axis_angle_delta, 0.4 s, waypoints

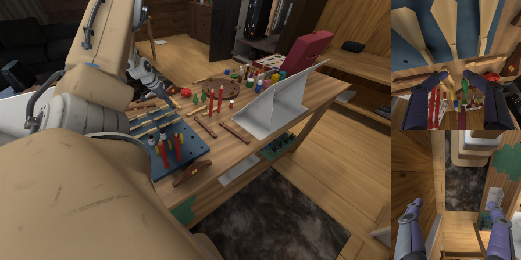R 367 -177 304, 0 0 -100, 0 100 0, 126, tips 0 -74 146, 0 74 147. L 336 650 86, 47 2 -88, 13 99 9, 28, tips 0 23 146, 0 -22 146. Base. Head 55 45. Camera 72 70 536, 40 58 -71, 82 -57 0

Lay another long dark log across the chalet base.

right position: 0.0 -0.1 0.0
left position: 3.3 -6.1 0.1; rotation: 0.60 0.38 -0.70 36.1; gripper: 2.9; index: 0.0 0.0 0.0
base: 0.0 0.0 0.0
